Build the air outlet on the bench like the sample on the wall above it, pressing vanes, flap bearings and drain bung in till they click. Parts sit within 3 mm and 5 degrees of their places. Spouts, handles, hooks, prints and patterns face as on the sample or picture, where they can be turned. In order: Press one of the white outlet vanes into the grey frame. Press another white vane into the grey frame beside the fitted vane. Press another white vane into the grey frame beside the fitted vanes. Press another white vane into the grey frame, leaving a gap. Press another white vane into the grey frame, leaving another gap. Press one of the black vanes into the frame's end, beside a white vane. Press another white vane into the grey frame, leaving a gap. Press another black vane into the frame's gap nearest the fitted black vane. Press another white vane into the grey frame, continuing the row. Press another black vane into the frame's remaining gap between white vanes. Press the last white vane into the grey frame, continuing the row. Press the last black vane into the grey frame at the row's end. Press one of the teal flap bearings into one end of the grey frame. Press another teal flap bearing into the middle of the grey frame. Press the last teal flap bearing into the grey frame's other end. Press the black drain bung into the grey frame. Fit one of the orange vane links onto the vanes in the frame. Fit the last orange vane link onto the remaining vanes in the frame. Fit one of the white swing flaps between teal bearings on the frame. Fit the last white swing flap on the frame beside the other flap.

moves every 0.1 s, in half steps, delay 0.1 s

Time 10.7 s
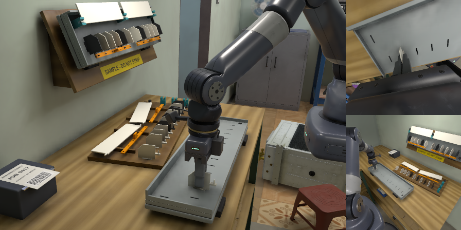C520 R513600417500600500535500594001e572491453

R500526502
R502532502
R500500500500500500500
R500500502
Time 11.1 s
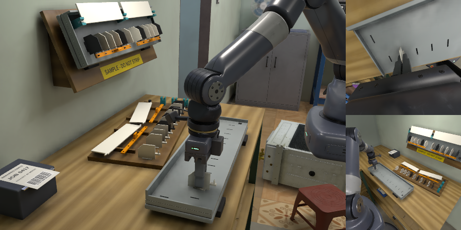C520 R513600417500600500535500594001e571491453

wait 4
R500498502
R500496502
hold
hold
R500498502500500502522
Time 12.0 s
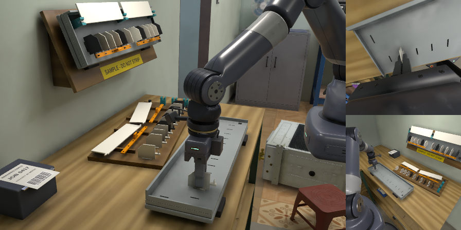C520 R513600417500600500535500594001e572491453

hold
R502498502
R502492500
R502472500
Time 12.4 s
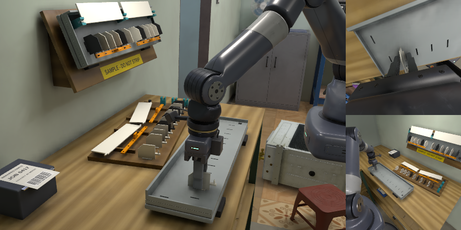C520 R513600417499600500535501594023e572490453

R500450504
R487436525
R470436549
R450454576500496498500
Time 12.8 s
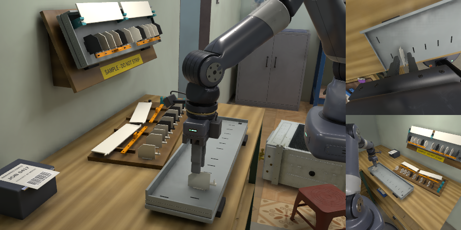C520 R511589421499600500535501594023e574486456

R439478595500494498500
R433492607500492500500
R431498605500490500500
R431502605502490500500
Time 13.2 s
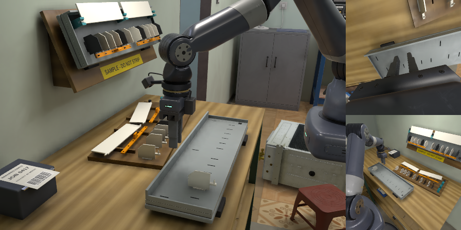C520 R495584444500600499529501596023e567487469

R433508603502490500500
R439520593500492500500
R450534582
R467542552500498502500
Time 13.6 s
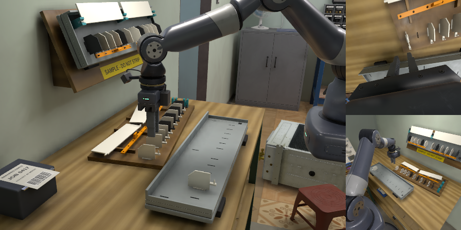C520 R483588463501600500524500597023e560494476

R487542523
R498528510
R500508504
hold
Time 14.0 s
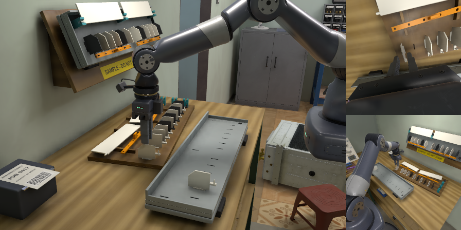C520 R480595468500600500523500597023e556501480

hold
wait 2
R504522500
R504548500
R502556500
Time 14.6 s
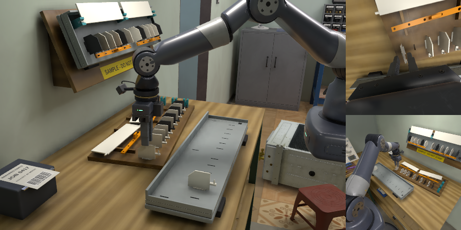C520 R480601468500600500523500597023e554503479

R502544500
R504524502
hold
hold
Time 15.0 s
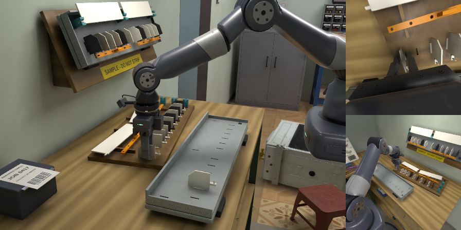C520 R480607468500600500523500597023e553507479

R502498500
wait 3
R500498500
hold
hold
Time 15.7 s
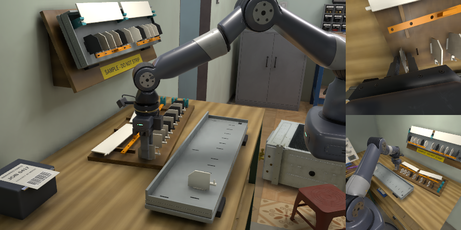C520 R480607468500600500523500597023e553507479

hold
R502498502500500500477
hold
hold
hold
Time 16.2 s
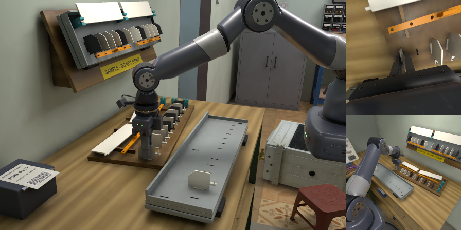C520 R480607468500600500523500597004e553507479

hold
hold
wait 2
R504484502
R504468500
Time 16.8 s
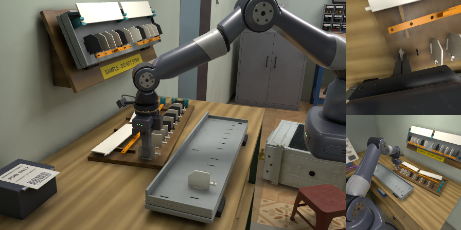C520 R480606468500600500523500597001e553506479

R504446498
R508430492
R523416477
R542414460500502500500
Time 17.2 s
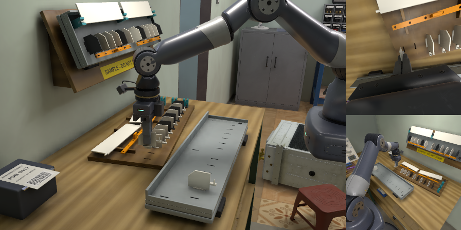C520 R482592465500600500523500597001e558497478

R561428439500504500500
R574456424500508500500
R580478412500510500500
R582492412500510500500
